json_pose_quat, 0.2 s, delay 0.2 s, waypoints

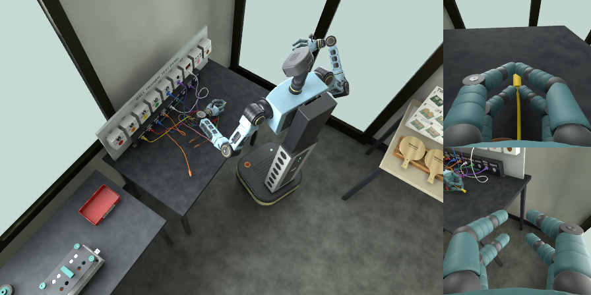R 406 -358 253, 58 70 -42, 77 -64 0, 22, tips 19 -19 131, 19 19 131, -19 19 131, -19 -19 131. L 419 197 43, 25 -92 -31, -97 -26 0, 0, tips 19 3 130, 19 -7 131, -19 -7 131, -19 9 131. Base. Camera -544 887 1731, 37 -27 -89, -55 -84 3
{"right": {"position": [0.406, -0.358, 0.253], "rotation": [0.229, -0.763, -0.357, -0.488], "gripper": 0.022, "thumb": [0.019, -0.019, 0.131], "index": [0.019, 0.019, 0.131], "middle": [-0.019, 0.019, 0.131], "ring": [-0.019, -0.019, 0.131]}, "left": {"position": [0.419, 0.197, 0.043], "rotation": [0.357, 0.644, -0.491, 0.464], "gripper": 0.000, "thumb": [0.019, 0.003, 0.130], "index": [0.019, -0.007, 0.131], "middle": [-0.019, -0.007, 0.131], "ring": [-0.019, 0.009, 0.131]}, "base": [0.000, 0.000, 0.000]}

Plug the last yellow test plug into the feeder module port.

{"right": {"position": [0.405, -0.357, 0.254], "rotation": [0.229, -0.762, -0.357, -0.489], "middle": [-0.019, 0.020, 0.131]}, "left": {"position": [0.412, 0.259, 0.127], "rotation": [0.302, 0.695, -0.411, 0.507], "thumb": [0.019, -0.018, 0.117], "index": [0.019, 0.025, 0.109], "middle": [-0.019, 0.025, 0.108], "ring": [-0.019, -0.025, 0.108]}, "base": [0.000, 0.000, -0.001]}
